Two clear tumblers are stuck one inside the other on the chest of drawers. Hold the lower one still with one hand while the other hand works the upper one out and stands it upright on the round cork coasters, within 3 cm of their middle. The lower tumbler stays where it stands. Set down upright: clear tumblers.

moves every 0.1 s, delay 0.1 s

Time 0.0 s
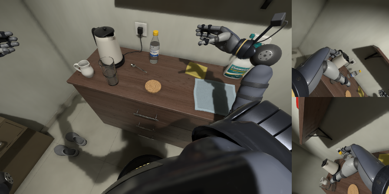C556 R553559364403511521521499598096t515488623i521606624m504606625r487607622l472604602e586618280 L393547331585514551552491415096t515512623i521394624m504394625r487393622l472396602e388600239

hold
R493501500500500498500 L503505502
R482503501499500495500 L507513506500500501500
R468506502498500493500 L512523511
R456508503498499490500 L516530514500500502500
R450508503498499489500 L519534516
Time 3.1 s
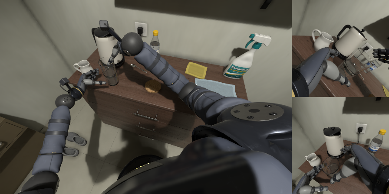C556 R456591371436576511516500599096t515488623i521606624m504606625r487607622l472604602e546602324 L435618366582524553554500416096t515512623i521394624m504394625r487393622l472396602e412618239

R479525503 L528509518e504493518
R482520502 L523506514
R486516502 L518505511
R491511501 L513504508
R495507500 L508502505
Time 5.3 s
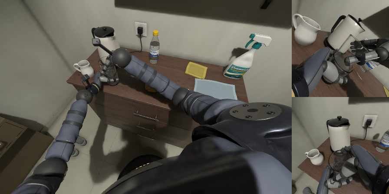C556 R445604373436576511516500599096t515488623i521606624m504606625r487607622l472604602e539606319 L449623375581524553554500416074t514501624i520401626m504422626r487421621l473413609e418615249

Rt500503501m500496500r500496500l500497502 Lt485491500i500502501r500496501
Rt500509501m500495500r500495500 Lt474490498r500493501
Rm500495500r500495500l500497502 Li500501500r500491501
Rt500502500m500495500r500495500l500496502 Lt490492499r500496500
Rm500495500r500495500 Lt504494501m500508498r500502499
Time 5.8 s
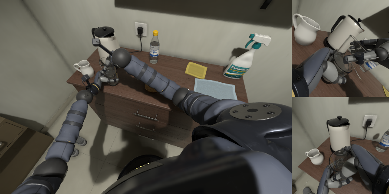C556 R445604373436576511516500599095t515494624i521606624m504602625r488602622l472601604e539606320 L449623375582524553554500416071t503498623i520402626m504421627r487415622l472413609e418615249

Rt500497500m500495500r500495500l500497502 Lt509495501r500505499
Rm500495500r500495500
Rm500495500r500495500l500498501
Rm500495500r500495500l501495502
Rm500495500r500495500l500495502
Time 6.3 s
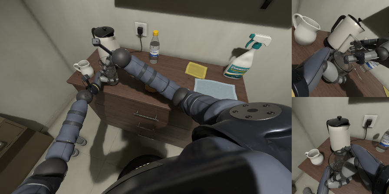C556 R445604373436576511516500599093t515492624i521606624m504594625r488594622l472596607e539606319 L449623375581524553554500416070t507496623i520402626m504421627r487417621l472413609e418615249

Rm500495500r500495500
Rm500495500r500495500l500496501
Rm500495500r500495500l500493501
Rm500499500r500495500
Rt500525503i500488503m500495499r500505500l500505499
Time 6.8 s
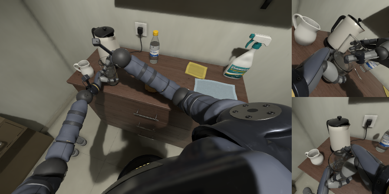C556 R445604373436576511516500599090t515492624i521606624m504588625r488587622l472588609e539606319 L449623375581524553554500416070t507496623i520402626m504421627r487417621l472413609e417615249

Rt502549499i499476505m500488498
R500499500t504565489i499466504m500482497 L500501500
R501497500m500478495 L500506500
R501495499502500500500t504555486i499468502m501475495r500492500l500498501 L499512500
R501494496508500502500 L499514499497500500500
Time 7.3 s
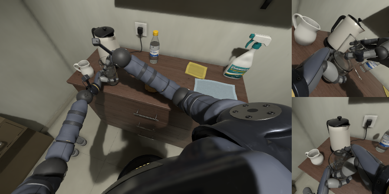C556 R445604373436576511516500599073t515505626i521598627m504588625r488591622l472593608e539606320 L449623375582524553554500416070t509496623i520402626m504421627r487417621l472413609e417615249

R501492494512500503500r500492500 L499512499495500500500
R502492494509500502500t504557485i499474501r500504500 L500508498496500499500r500502500
R502491498 Lr500505500
R501493504495501498500 L500506498500500500500r500509500l499501501
R499495510487501496500i500479501m501478495r500498500 L500506499503500501500r500512500l498502501
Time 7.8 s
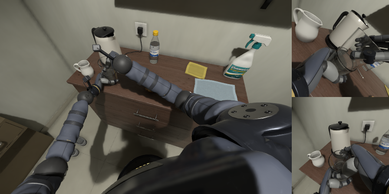C556 R445602371434572519516489598070t516503625i520591627m504585626r488588622l472591609e542608317 L449627375582525552554497416067t511495623i520402626m504423626r488416622l474412609e418615250

R498495511483500496500r500492500e484482516 L499505499503500501500r500512499l497503501
R499496509484500496500 L499504500502500501500i500501500m500503499r500508499l496502501
R500496505490499497500i500478501m501477494r500503500 L500504500501500500500
R500496500497499499500
R502496494506500501500 L501504498498500499500r500486500l498495498
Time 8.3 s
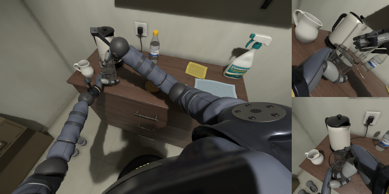C556 R444601375438578501517512598070t514505625i520592627m505587626r487586622l472591609e535601323 L449627375581524553554502416065t512495623i520402626m504427625r488427621l474416610e418615250

R503496490513500502500t505556486m499475494r500498500 L501504498497500499500r500481499l498492497
R504496489517500503500r500493500 L501503498495501499500r500481499l498492496e494497500
R503496490517500503500t505556486m500476494r500494500 L500503498494501498500t499499500r500497500l496492497
R502496494511500501500t504557486r500503500 Lt501500500m500504499r500507501l494496499
R501497499503500500500 Lt502501500r500510501l492501502
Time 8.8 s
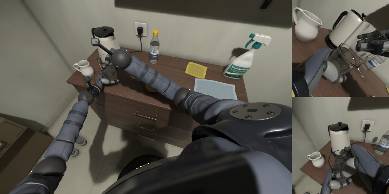C556 R445599371434573518517491598070t517504625i520592627m503586626r487585622l472591609e541607319 L450628375582525552554497416065t510493623i520403626m504424626r488408621l476409607e416614250

R500495506494500498500 L499504499501500500500
R499495510488500497500t501557486m502478495r500499500 L498505499504500501500
R498496507491500497500r500493500 L499505499
R500498502 Lt500498500r500501500l499505501
R502497500m501477495r500503500 L500504499m500502499l500506501
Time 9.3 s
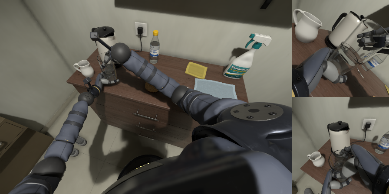C556 R445598373436576511516500599070t515504625i520592627m504587626r487586622l472591609e538604321 L449627375582524553554501416065t512495623i520403626m504427625r488418622l474411609e416614250

Ll500507501
R501497500
R500493499i500479502r500497500 Lt499500500l497502501
R502488499r500492500 Ll494498501
R510485498e506494506
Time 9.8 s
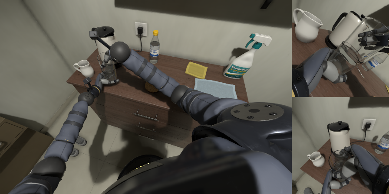C556 R445597373436576511517500599070t515505625i520593627m504587626r487589622l472591609e537604321 L449628375582524552554501416063t512493623i520403626m504426625r488418622l477417609e416614250

R520484496i500474502r500504500e515495505 Ll495496499
R533487494e525499502 L500502499l495494498
R542492491499500499500e533503498 Ll494492497
R546498491t504556486r500495499e538505495 L500501500l493491497
R545500491499501500500r500492499e541504492 Lt501498500l493493498
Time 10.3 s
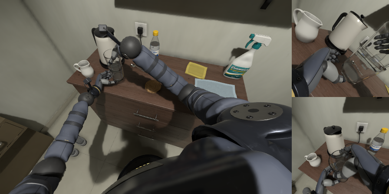C556 R458591370436576511517499599072t513505625i523596627m504587626r487589622l472591609e547603322 L449628375582524552554501416063t511493623i520403626m504428625r488418622l475412608e416614250

R545505491t506556486r500495500 Ll494497500
R545507492t507556486r500504500 L499502499l495504502
R544511492500501499500 Ll497509504
R543514492 L500502499l498510504
R541518492t507556486i497475501r500496500 Ll499512503
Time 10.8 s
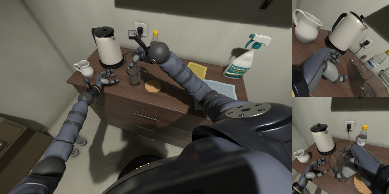C556 R482594366436576512518500598072t513505625i523596627m504587626r487589621l472591609e571606314 L449627375582524553554501416061t512492623i520403626m504428625r488419622l473409608e416614250

R539521492500501500500r501492500 Ll500511502
R534525493t507556486r501495500 Ll498500499
R528528494t506557486r500503500e534494471 Ll498492497
R522538495t501557485i499475501m499481496e526497473 Ll499492497
R516547498e517502475 Ll499490496
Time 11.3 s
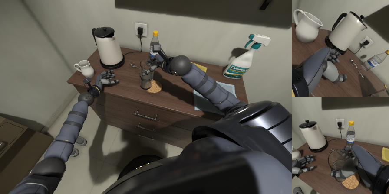C555 R501602363435574516519496598069t523505625i522592627m506587626r488585621l472591609e594604300 L449627375582524552554500416061t512492623i520403626m504428625r488419622l474418610e416614251

R510552500493501498500t494556485r500501500e508507478 L500503505l499496499
R506540505t492554485r500496500e502508484 Ll499500501
R503530502e500506490 Ll498506503
R502529503t489555476i497466493m501474494r500491500l500493501 Ll498509504
R502529505t489555476m501473494r500492500l500488500 Ll499506502
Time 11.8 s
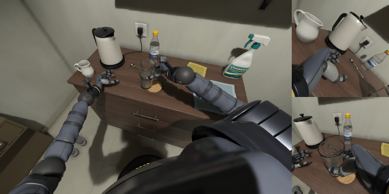C555 R506612362434574516519496598059t535513625i525591628m503584625r487586621l472591609e599603292 L449627376582524552554500416061t512491623i520403626m504428624r488419622l473412609e416614252

Rr500492499l500490500 L501504506l500501500
Rr500492499 Ll499492497
Rr500492499 Ll500491497
Rt489554475i494463493m502474493r500493499l500497500 Ll500491497
R496512505t497522487i498475491m501482497r500494499l500489500 Ll499492497
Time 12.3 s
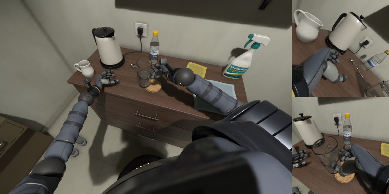C555 R507616361436575515519497598001t525550614i523570625m504562621r488573621l472579609e600604290 L449627375582524552554500416061t512491623i520403626m504428624r488419622l474414610e416614251

R498501500t498509498i499480492m501485498r500494500l500483500 Ll496492498
Rt492472518i500502502m499506506r500498502l500495500 Ll493493498
Rt492473517i499501502m499506507r500498502l500494500 Ll491494498
Rt493477514i500499501m499505506r500497501l500494500 L500502501l489494497
Rt497494504i500498501r500495500l500494500 Ll490496498
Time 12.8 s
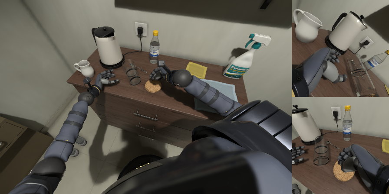C556 R506619361436576513520500598000t518546620i521564624m505553623r487567622l472567609e598605290 L449627375582524552554500416061t512491623i520403626m504429624r488418622l473407608e416614250

Rt499502501i500496500r500495500l501494500 L499503500l492500499
Rt500504500i500496500m500499500r500495500l501494500 Ll493502500
Rt500504500i500495500r500495500
Ri500496500r500495500l500494500
Ri500495500r500495500
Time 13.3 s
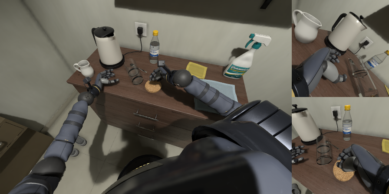C556 R506619361436576513520500598000t515541624i521560625m504551626r487559622l473556610e598605289 L449627375582524553554501416061t512491623i520403626m504429624r488419622l471407607e416614250

Ri500495500r500495500
Ri500495500r500495500
Ri500495500r500496500 Ll493501500
Rt501514495i499493497m500496498
Rt505534481i499482491m501490494
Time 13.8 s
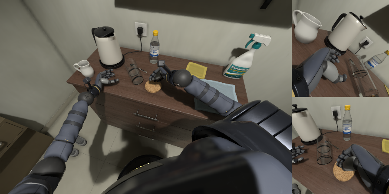C556 R506619361436576513520500598000t515542625i521554626m504551626r487552622l473553610e598605290 L449627375582524552554501416061t512491623i520403626m504429624r488419622l471407607e416614250

Rt505534481
Rt504524488i501486494m500493496
Rt503514493i504491497m499496498
Rt502505497i504496498m499498499
Rt500498500i500499500m499500501
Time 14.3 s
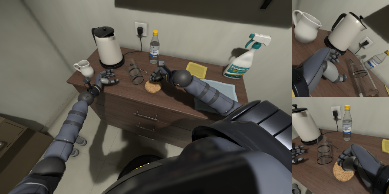C556 R506619361436576513520500598000t515547623i521554625m504550625r487551622l473553610e598605289 L449627375582524552554501416061t512491623i520403626m504429624r488419622l470407607e416614250

Ri500499500
Ri500499500
Rm500499499
Rm501499499
hold
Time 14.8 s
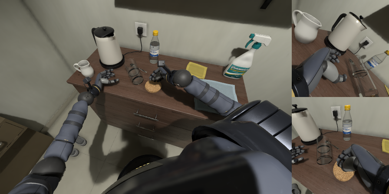C556 R506619361436576513520500598000t515544623i522555626m503550626r487551622l473553610e598605289 L449627375582524552554501416061t512491623i520403626m504429624r488419622l470407607e416614250

hold
Rt500502499
hold
Ri499498499
R499499500499501499500t500500501i499500500m500501500r500502500l499502500 L498503498t503506501i501506499m500480501r500490500l501498501
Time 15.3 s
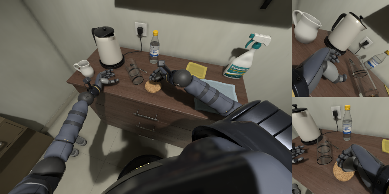C556 R506619361436576513520500598000t515544623i522555626m504550625r487551622l473553610e598605289 L449627375582524552554501416061t512491623i520403626m504429624r488419622l470407607e416614250

R499493501497504497500t499483504i500515504m500516504r499516504l495516502 L493499495t503514501i501498499m500473501r500482500l502494499
R497486501495508495500t499458503i501539502m499538504r499539504l495536500 L487494492t503520500i501490498m500470501r500479500l500489495e487499491
R495480502493511493500t500447499i500546498m500548501r499550500l500544494 L479486488m500481499l501490494
R493477505492513492500t501459496i500536495r501538496l504535491 L474482484r500491499l500494496
R491477507492514491500i499518496m501523496 L472483482
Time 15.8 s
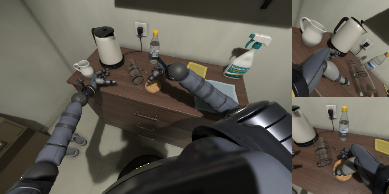C556 R505613362445582514533506594077t514501626i522595627m503591629r486594625l469592608e592606297 L443623371582524552554500416096t515511623i521395624m504396626r488397622l473399604e411614246

R489479509491514490500r501508497l502508496 L472485481m500499500
R487481512491514491500m500505498 L471486481
R484484513491513491500r500502500e460478541 L473488482
R483488512492511492500e485451547 L479491485
R487492512493510493500e500437545 L483493488
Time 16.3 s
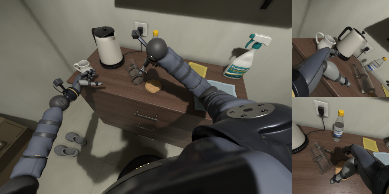C556 R499603368462592512557513581096t515488623i521606624m504606625r487607621l472605602e568602319 L428616361582524552554500416096t515512623i521394624m504394625r488393621l473398604e401612236

R490494514493511493500e496435538 L487495491
R486495516492513492500e483437533 L490496493
R482496518491514491500e473445526 L492497495
R481498518491514491500e464454519
R481501518491514491500e459461513
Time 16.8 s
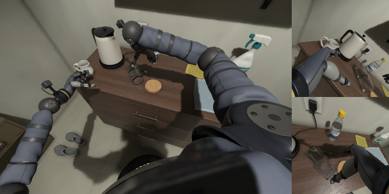C556 R491601376479598505576514563096t515488623i521606624m504606625r487607622l472605602e560570339 L422613357582524552554500416096t515512623i521394624m504394625r488393621l473398604e396611232

R482503519492514491500e456471507
R483505517492513492500e454477503
R485507514493511493500e459484499
R489506511495509494500e465491497
R494505507496506496500e475495497
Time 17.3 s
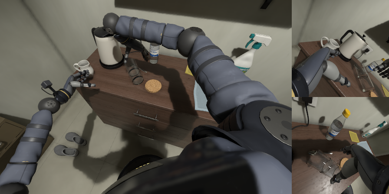C556 R483603384494600493590509542096t515488623i521606624m504606625r487607622l472605602e537555342 L422613357582524552554500416096t515512623i521394624m504394625r488393621l473398604e396611231

R497503505498504498500e484496498
R499502502
R500501500
hold
hold
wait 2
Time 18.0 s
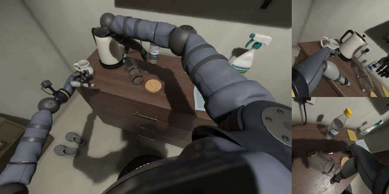C556 R482604386496599490593507537096t515488623i521606624m504606625r487607622l472605602e530553341 L422613357582524552554500416096t515512623i521394624m504394625r488393621l473398604e396611232

hold
L500500500
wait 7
R500510498e500502500
R499521497e501502499
R499531496e500503499
R499534497501500500500e498507499
R499532497e499512498
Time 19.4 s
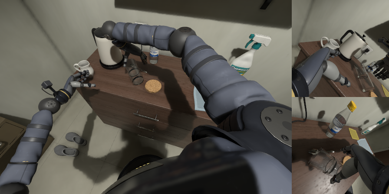C556 R481613385496599490593507537096t515488623i521606624m504606625r487607622l472605602e529554341 L422614357582524552554500416096t515512623i521394624m504394625r488393621l473398604e396611232

R499528497e497513498
R499523498
R499518498
R500513499501500501500
R500508499
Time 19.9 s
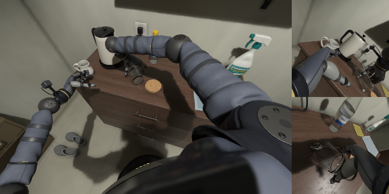C556 R481627383496600491593507537096t515488623i521606624m504606625r487607622l472605602e528560340 L422613357582524552554500416096t515512623i521394624m504394625r488393621l473398604e396611232

hold
hold
R500500500
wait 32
Rt500510501i500491501m500495500r500495500l500497502
hold
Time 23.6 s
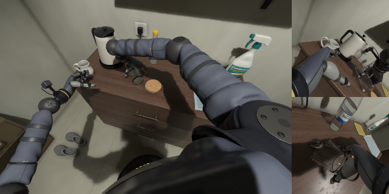C556 R481629383495600492593507537096t515488623i521606624m504606625r487607622l472605602e528561340 L422613357582524552554500416096t515512623i521394624m504394625r488393621l473398604e396611232

Rt500509501m500495500l500497502
Rt500507500i500495500m500495500r500496500l500496502
Rt500507500i500494500m500495500r500496500
Rt500502500m500495500r500496500l500497502
Ri500495500m500495500r500496500
